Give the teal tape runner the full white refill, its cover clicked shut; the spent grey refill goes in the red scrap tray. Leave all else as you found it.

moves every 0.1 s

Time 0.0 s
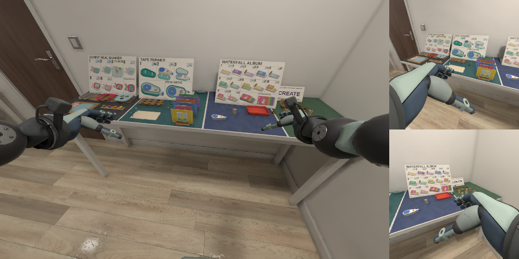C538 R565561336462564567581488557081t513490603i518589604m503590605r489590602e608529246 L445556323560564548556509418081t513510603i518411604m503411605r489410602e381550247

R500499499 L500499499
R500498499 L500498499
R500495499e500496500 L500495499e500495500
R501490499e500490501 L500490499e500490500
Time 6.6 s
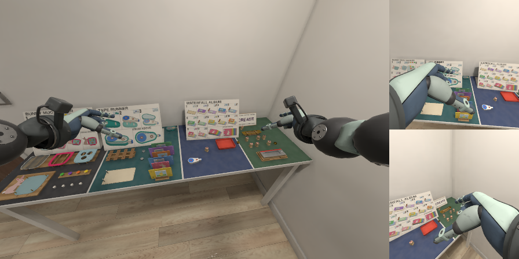C538 R565560336462564567581488557061t513489603i513589604m505537563r491534556e609529246 L445556323560564548556509418061t513511603i513411604m505463563r491466555e382550241

L501499500 B560530433
B559530434
B556529437
B552527441
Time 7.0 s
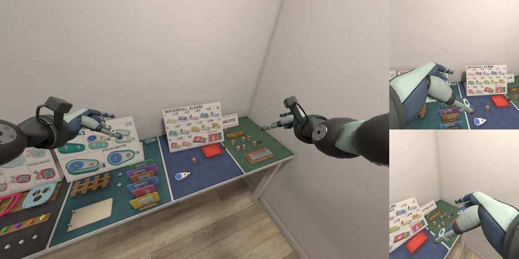C539 R565561336462564567581488557061t513489603i513589604m505537563r491534556e609529245 L445556323560564547556508418061t513511603i513411604m505463563r491466555e383550241

B548524446
B542522452
B536519459
B529516467
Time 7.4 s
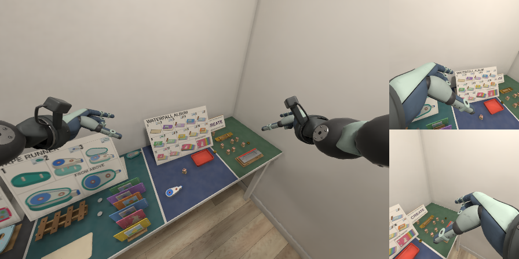C539 R565560335462564567581488557061t513489603i513589604m505537563r491534556e609529245 L445556322560564548556509418061t513511603i513411604m505463563r491466555e382550243

B521511476
B512507486
hold
hold
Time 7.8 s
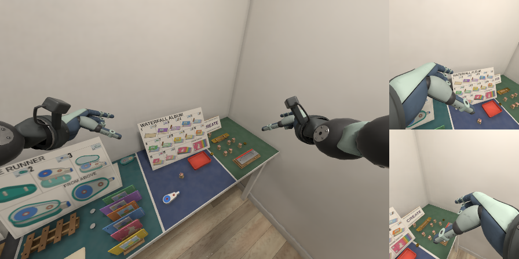C539 R565560335462564567581488557061t513489603i513589604m505537563r491534556e608529245 L445555322560564548556509418061t513511603i513411604m505463563r491466555e381550246

hold
hold
hold
hold
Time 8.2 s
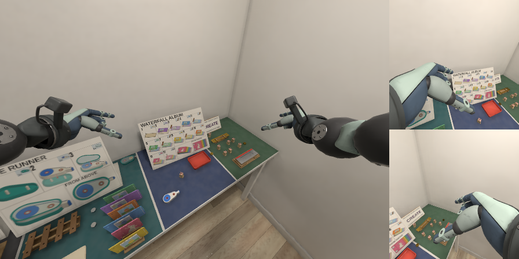C538 R565561336462564567581488557061t513489603i513589604m505537563r491534556e607529246 L445556323560564548556509418061t513511603i513411604m505463563r491466555e381550247

hold
hold
L500499497
L499502500t500496501i500503501
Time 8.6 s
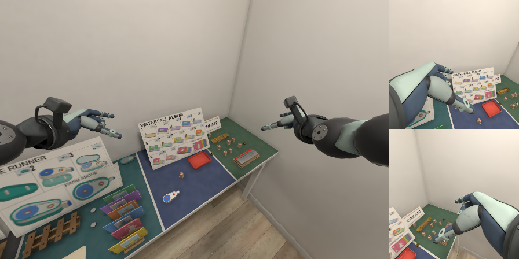C538 R565560336462564567581488557061t513489603i513589604m505537563r491534556e607529246 L445556323560564548556509418061t513511603i513411604m505463563r491466555e381550247

L497506503500499502500t500493501i500507501
L493514508501498504500t500490501i500510501e498508507
L488523513502497506500t500489500i500511500
L483531517503497508500t500495500i500506500
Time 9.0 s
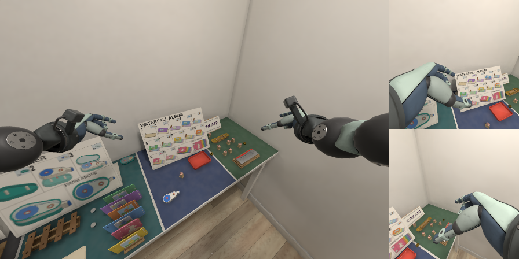C539 R565561336462564567581488557061t513489603i513589604m505537563r491534556e607529246 L440563328554567551558515420043t513499604i513423605m505463563r491466555e380553249

L480536520503496510500t500495500i500505500
L479540521503495511500t500495500i500505500
L480542520503495512500t500489500i500511500m500500498r500500499
R501500499 L480542520503494514500t500499500i500502500m500500499r501500500
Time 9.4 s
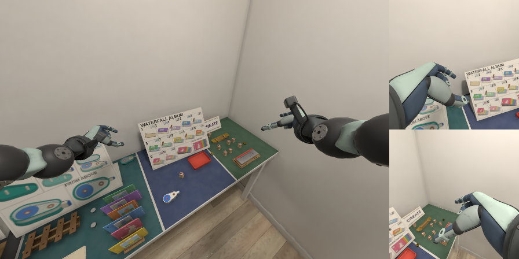C538 R565560336462564567581488557061t513489603i513589604m505537563r491534556e608529246 L431582337538573557559528425032t513492604i513431605m505463562r491466555e378561251

L480542519503494515500t500501500i500497500m500500501
L482542518502494516500m500500501r500500501
L483542516502493516500
L484540515501493517500
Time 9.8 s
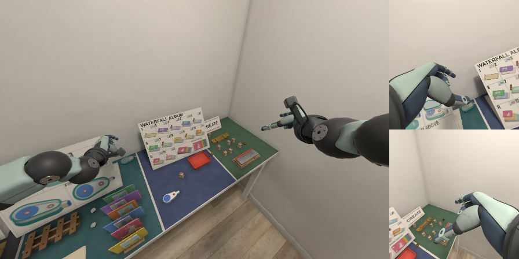C539 R565560336462564567581488557061t513489603i513589604m505537563r491534556e608529246 L423598345517577561558542431037t513495604i513426605m505463563r492466556e379564256

L485539513499494517500
L487539511498494517500
L488539510497494517500
L488540511495494516500
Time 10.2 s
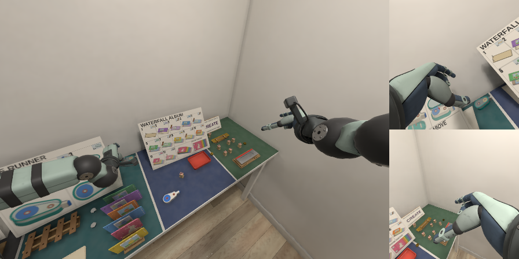C538 R565560336462564567581488557061t513489603i513589604m505537563r491534556e608529246 L415619351488580558551555434037t513495604i513426605m505463562r491466556e384563268

L487543511494494515500e523510540
L487544510492495514500
L487543510491495512500
L486539514490496507500
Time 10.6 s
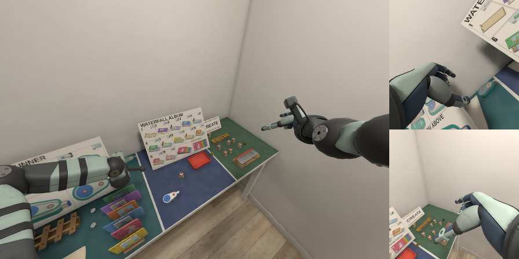C539 R565561336462564567581488557061t513489603i513589604m505537563r491534556e608529246 L408639356468583546545556431037t513495604i513426605m505463562r491466556e394569284

L485535518489497503500
L484528521490499499500
L484525523489500495500
L484523525489500493500
